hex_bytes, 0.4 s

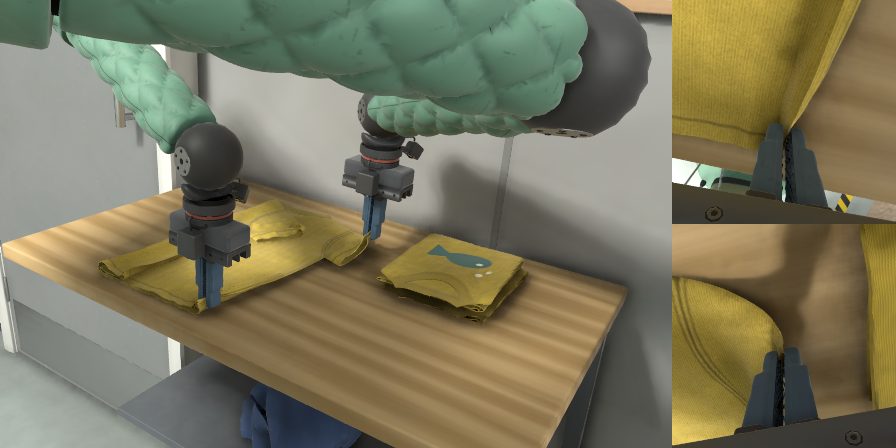R 83 410 1004, -3 100 2, 83 4 -56, 4. L -159 438 797, -3 100 2, 83 3 -56, 5. Base. Camera 1283, 2 37 93, 100 -5 0

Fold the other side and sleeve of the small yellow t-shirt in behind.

7FD65067473B811804F3F80576E7827357FF800F26800800800
